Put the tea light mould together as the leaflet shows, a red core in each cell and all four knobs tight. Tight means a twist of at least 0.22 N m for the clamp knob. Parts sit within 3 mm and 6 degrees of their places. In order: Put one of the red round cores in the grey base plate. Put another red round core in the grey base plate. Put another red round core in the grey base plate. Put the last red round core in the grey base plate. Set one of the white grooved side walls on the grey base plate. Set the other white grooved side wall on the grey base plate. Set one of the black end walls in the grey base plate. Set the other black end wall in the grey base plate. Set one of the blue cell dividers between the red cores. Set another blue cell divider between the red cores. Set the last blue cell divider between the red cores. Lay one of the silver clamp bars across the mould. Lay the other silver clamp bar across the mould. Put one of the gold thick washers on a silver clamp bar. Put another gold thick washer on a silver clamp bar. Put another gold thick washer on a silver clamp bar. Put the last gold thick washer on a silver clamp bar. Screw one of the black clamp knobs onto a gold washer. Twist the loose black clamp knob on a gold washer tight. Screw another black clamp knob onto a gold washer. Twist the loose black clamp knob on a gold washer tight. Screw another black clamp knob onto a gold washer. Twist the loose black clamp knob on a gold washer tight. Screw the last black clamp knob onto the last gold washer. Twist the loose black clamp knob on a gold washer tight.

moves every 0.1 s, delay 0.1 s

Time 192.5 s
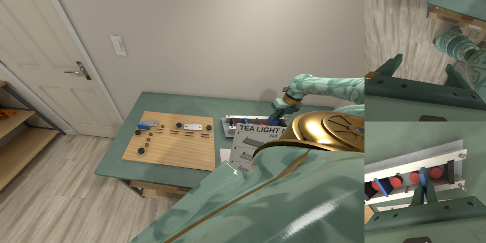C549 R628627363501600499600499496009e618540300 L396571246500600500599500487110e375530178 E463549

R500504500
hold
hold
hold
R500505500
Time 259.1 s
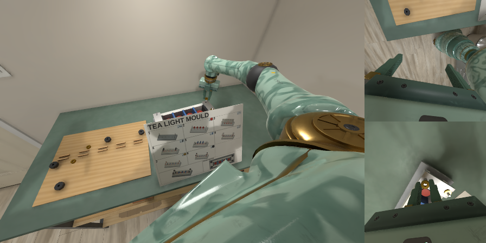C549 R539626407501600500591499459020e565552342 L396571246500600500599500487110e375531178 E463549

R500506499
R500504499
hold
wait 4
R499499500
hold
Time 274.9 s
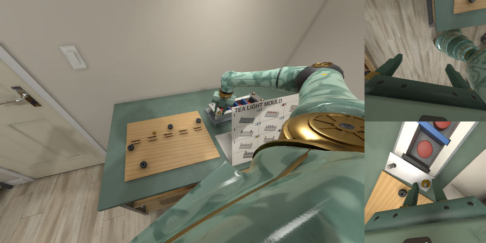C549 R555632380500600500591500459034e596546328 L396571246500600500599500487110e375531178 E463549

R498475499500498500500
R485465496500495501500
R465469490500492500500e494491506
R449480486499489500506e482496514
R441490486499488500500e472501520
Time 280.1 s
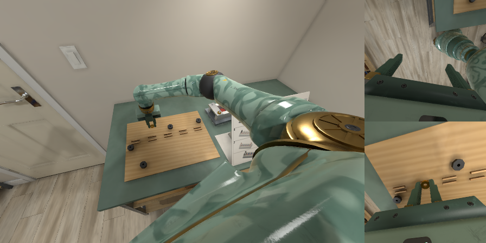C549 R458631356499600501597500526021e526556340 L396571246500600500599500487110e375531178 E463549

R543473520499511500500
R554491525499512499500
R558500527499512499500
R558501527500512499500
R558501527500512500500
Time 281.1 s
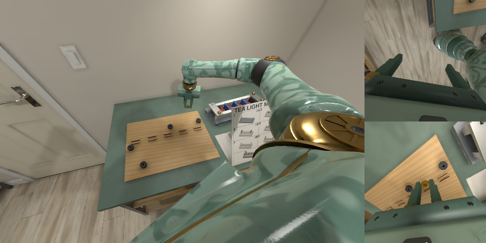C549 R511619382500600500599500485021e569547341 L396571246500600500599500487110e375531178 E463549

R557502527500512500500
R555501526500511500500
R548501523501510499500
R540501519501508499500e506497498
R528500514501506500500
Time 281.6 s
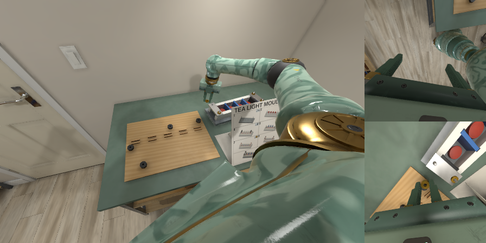C549 R539621395500600499594500465021e579547338 L396571246500600500599500487110e375531178 E463549

R519500509500504500500
R510500504
hold
hold
hold
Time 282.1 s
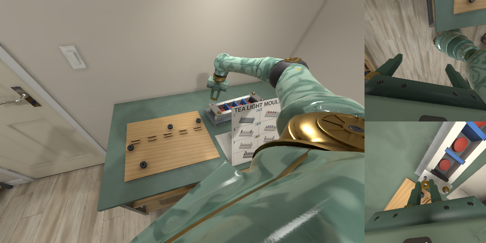C549 R549621400500600499591500459021e580547337 L396571246500600500599500487110e375531178 E463549

hold
hold
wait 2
R499505499
R499509499501500499500
R500511500
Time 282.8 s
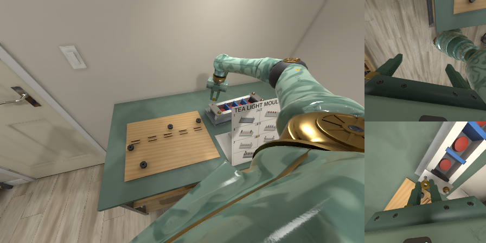C549 R548622400500600499591500459021e580547338 L396571246500600500599500487110e375531178 E463549

R500509500
R500508500
R500507500
R501506499
R501505499
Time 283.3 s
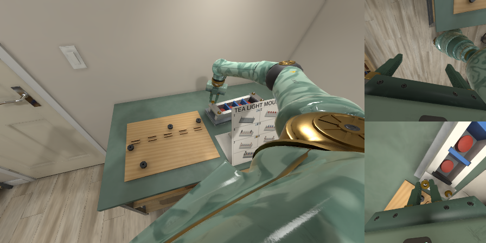C549 R548627400501600500591499459021e578549338 L396571246500600500599500487110e375531178 E463549

R500504500
hold
hold
hold
R500502498504501498500
R500504498507501496500
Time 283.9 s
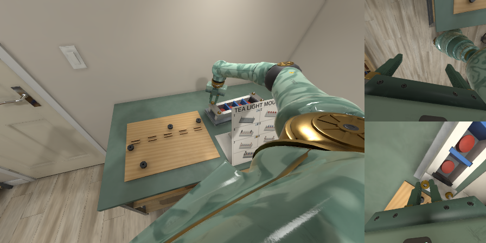C549 R548628400501600500591499459021e578550338 L396571246500600500599500487110e375531178 E463549

R499505498506500498500
R499506498
R499506499495500502500
R500505499491500504500
R500503500494500503500
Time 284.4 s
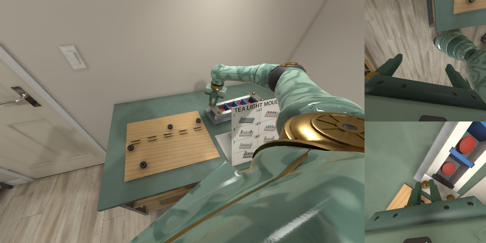C549 R548631400503600506591499458021e579550337 L396570246500600500599500487110e375531178 E463549

hold
hold
R500500499
hold
hold
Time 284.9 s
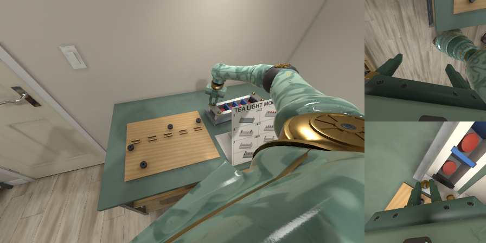C549 R548632400501600500591499458021e577551338 L396571246500600500599500487110e375531178 E463549

R500500499499500500514
hold
hold
hold
R500497500501499500500
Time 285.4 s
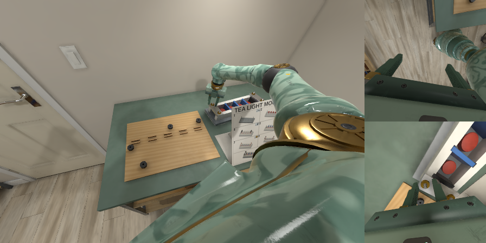C549 R548632400501600499591499458035e577551338 L396571246500600500599500487110e375531178 E463549

R500485499501494500500
R500471496500487500500
R497468487500475500500
R495473478500463500515
R493484470499458500500
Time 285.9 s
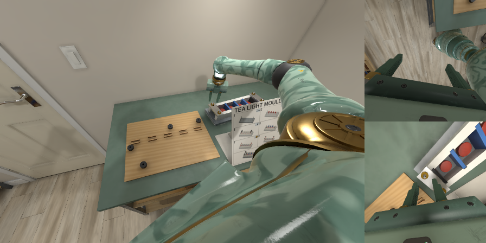C549 R547621396501600501599499484040e582547336 L396571246500600500599500487110e375531178 E463549

R489493466499457500500
R483498466499456500500
R477500469499456500500
R472500474499456500500e497498502
R468500479500456500500
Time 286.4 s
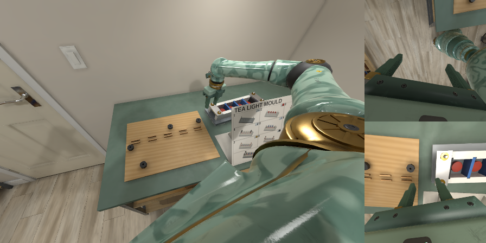C549 R539618380500600500580499560050e590546332 L396571246500600500599500487110e375531178 E463549

R466500483500457500500
R465500485500457500500
R463500488500457500500
R463500490500457500500
R463500491500457500500
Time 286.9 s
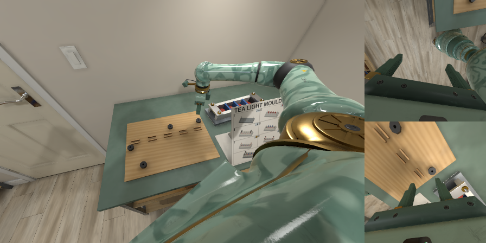C549 R520618372500600500513500599050e583547336 L396571246500600500599500487110e375531178 E463549

R463499493500457500500
R462499494500457500500
R462499494500457500500
R462500494500457500500e469504508
R463500495501457500500
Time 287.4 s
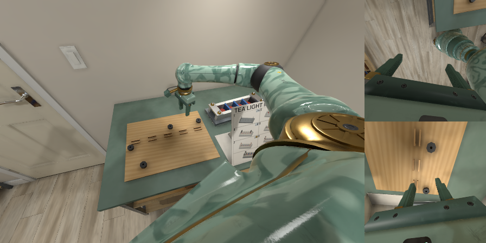C549 R500618368500600500438501578050e568551341 L396571246500600500599500487110e375531178 E463549

R463502495501457501500
R465507495500457501500
R472518496500458500500
R481529498501462500500
R491539499501476501500
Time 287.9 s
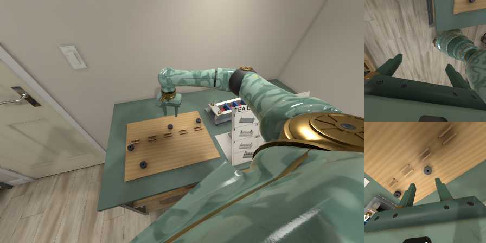C549 R483624366501600499401501511050e551556343 L396571246500600500599500487110e375531178 E463549

R497544500501491501500
R501539500
R501528500
R501514500
hold
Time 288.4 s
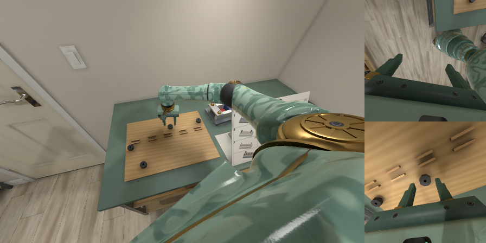C549 R481642366500600500400500496050e546567340 L396571246500600500599500487110e375531178 E463549

hold
R501500500
R501501500
R500504500
R500507500
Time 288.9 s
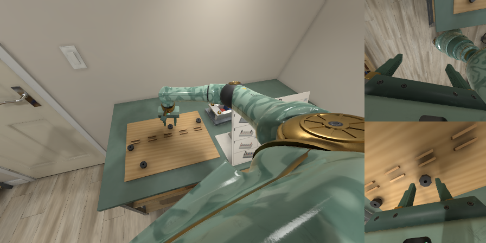C549 R481643366500600500400500497050e546567340 L396571246500600500599500487110e375531178 E463549

R500509500500501500500
R500510500
R500510500
R500510500
hold
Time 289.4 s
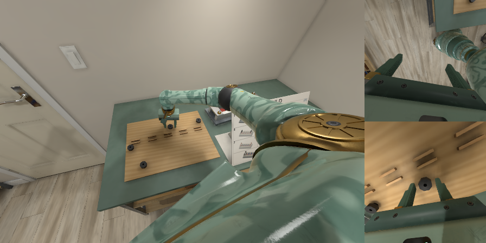C549 R481648366500600500400500498050e545570339 L396571246500600500599500487110e375531178 E463549

hold
hold
R501500500500500500460
R501500500500500500460
R500500500500500500460
R500499500500500500490
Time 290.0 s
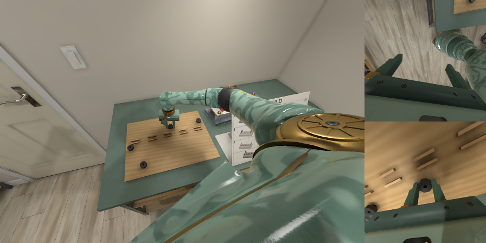C549 R481649366500600500400500498030e544571338 L396571246500600500599500487110e375531178 E463549

R500499499500500500490
R500499499500500500490
hold
R500500500
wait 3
R501481500
R501462500
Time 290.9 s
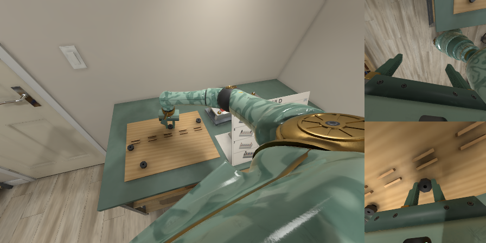C549 R481649366500600500400500498030e544571338 L396571246500600500599500487110e375531178 E463549

R501447499e511472510
R503441500500499500500e512468510
R514444506499495500500
R528455513499490500500
R544474521499488499500
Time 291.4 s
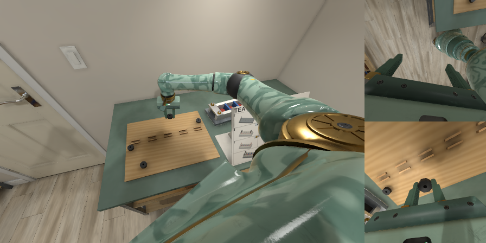C549 R484624367500600501400500495030e552558343 L396571246500600500599500487110e375531178 E463549

R554492526500487499500
R558501528500487500500
R558502528500487500500
R558502528500487500500
R557502528501487500500
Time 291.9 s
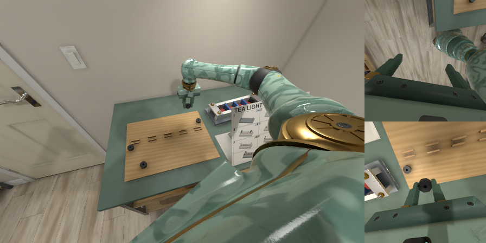C549 R510618381500600500404500472030e570554340 L396571246500600500599500487110e375531178 E463549

R557503528501487500500
R555503527501487499500
R548502524500489500500
R540501520500491500500
R530501514501493499500
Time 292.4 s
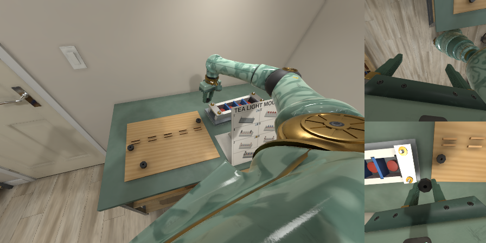C549 R539620395499600499413499450030e580554336 L396571246500600500599500487110e375531178 E463549

R520500509501495499500
R510500505
hold
hold
hold
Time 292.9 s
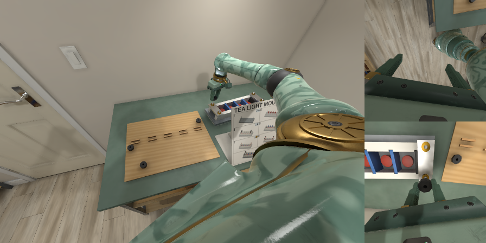C549 R549620400500600500417500444030e581554336 L396571246500600500599500487110e375531178 E463549

R499504500
R498508501
R499510501
R500508500
R500507499
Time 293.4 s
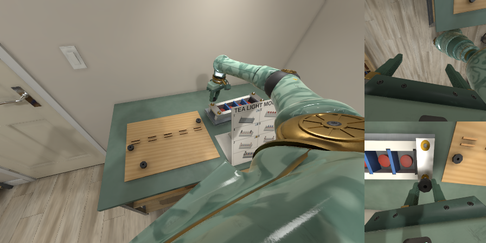C549 R548623400500600500417500444030e579555336 L396571246500600500599500487110e375531178 E463549

R500506500e498499501
R500506500
R500505500
R500505499
R500505500
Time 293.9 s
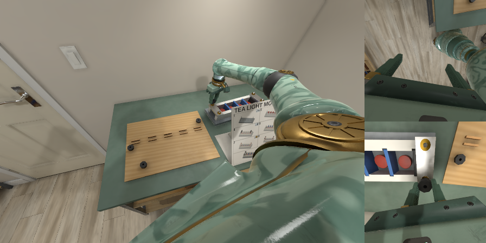C549 R548627400500600500417500444030e579556337 L396571246500600500599500487110e375531178 E463549

hold
hold
hold
R500501500
R500501500500503500500
R500501500500522500500
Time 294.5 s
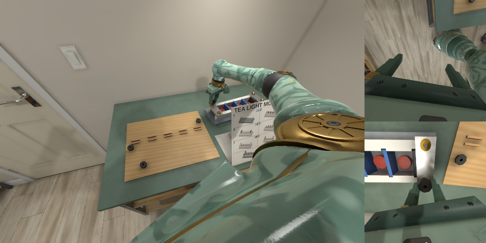C549 R548628400500600500417500444030e578556337 L396571246500600500599500487110e375531178 E463549

R500501500500542500500
R500501500500552500500
R500501499500553500500
R499501499500554500500
R499501499499554500500
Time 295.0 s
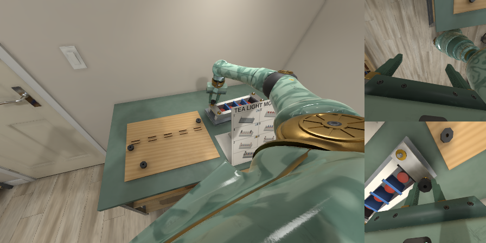C549 R548628400501600500402501519030e578556337 L396571246500600500599500487110e375531178 E463549

R499501500499554500500e497496502
R499501500500554500500
R499501500500554500500
R499501500499554501500
R498501500500554501500
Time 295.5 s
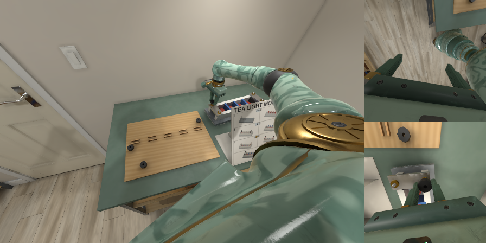C549 R549628400501600500462500592030e578554337 L396571246500600500599500487110e375531178 E463549

R498501500500554501500
R498501500500554501500
R498501500500554501500e499496502
R498501501500554501500
R498501501500554501500
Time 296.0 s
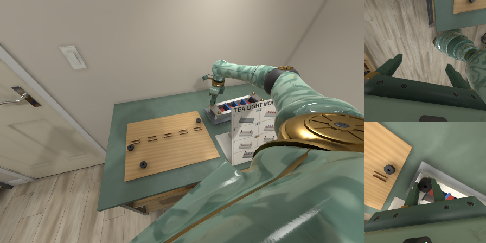C549 R548628400501600500556499583030e578553338 L396571246500600500599500487110e375531179 E463549

R498501501500554501500
R498501501500554501500
R499501501500554501500
R499501501500554501500
R499501501501554501500e500495501
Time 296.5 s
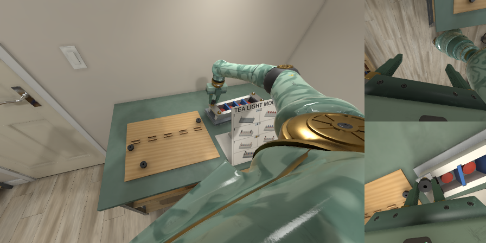C549 R548628400501600499600499500030e578552338 L396571246500600500599500487110e375531179 E463549

R499501501501554501500
R499501501500554501500
R499500501500554501500
R499500501501554500500
R500500501501553500500
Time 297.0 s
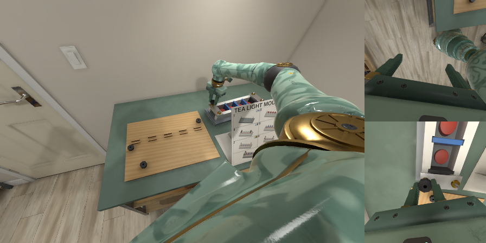C549 R548628400501600499555499416030e577551338 L396571246500600500599500487110e375531178 E463549

R500500501501553501500
R500500501500550500500
R500500501500532500500e499496500
R500500500501512500500
hold
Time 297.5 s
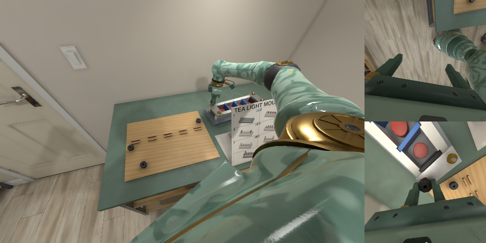C549 R548628400501600499481499402030e577549339 L396571246500600500599500487110e375531178 E463549

hold
R500500500500500500511
hold
hold
hold
R501500500501496500500
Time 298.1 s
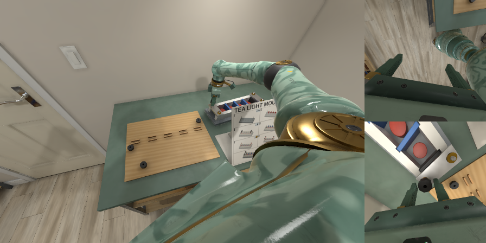C549 R548628400501600499481499402041e577549338 L396571246500600500599500487110e375531178 E463549

R500500500501478500500
R500500500500459500500
R500499499500449500500
R500499500500447500500
R500500500500446500500
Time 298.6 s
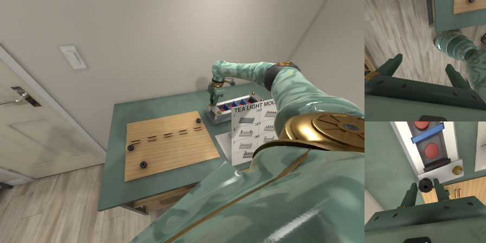C549 R548628400501600500531500405041e578550338 L396571246500600500599500487110e375531178 E463549

R500500499500446500500
R500500499500447500500e501499499
R500499500500447500500
R500499500500447500500
R501500499500447500500
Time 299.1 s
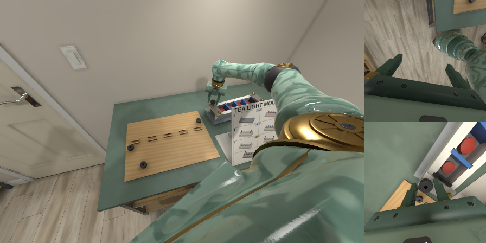C549 R548628400500600500596500473041e578551338 L396571246500600500599500487110e375531178 E463549

R501500500500447500500
R500500500500447500500
R500500500501446500500
R500499500501446500500
R500499500500447500500e500499499
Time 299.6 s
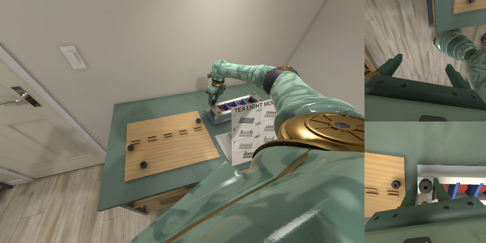C549 R548628400500600500576500565041e578553337 L396571246500600500599500487110e375531178 E463549

R500500499500447499500
R500500500501447499500
R500499500500447500500
R501499499500447500500
R500500499500447500500
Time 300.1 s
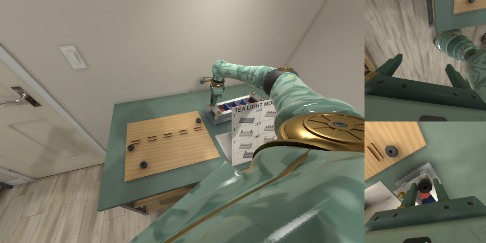C549 R548628400501600500488501599041e578554337 L396571246500600500599500487110e375531178 E463549

R500500500500447500500
R500500500500447500500
R501499500501447500500e501498501
R501500500501447500500
R501499500500447500500
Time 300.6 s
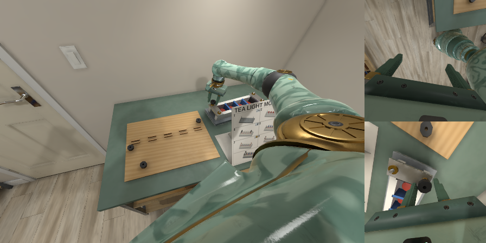C549 R548628400501600499411501545041e578555337 L396571246500600500599500487110e375531178 E463549

R500500499500447500500
R500500500500447500500
R500501500500450500500
R500500500500468500500
hold
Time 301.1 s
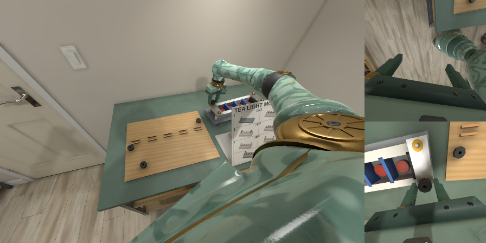C549 R548628400501600499412500453041e578556337 L396571246500600500599500487110e375531178 E463549

hold
hold
R500500499500500500460
R500500499500500500460
R500500499500500500469
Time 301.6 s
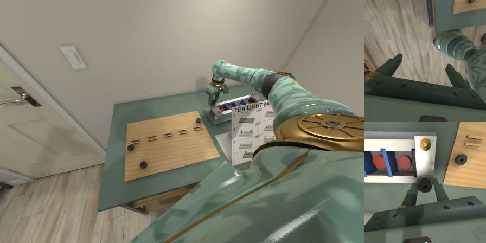C549 R548628400501600499417500444030e578557337 L396571246500600500599500487110e375531178 E463549

hold
R500500499500512500500
R500500499500533500500
R500500499500548500500
R500500499500553500500
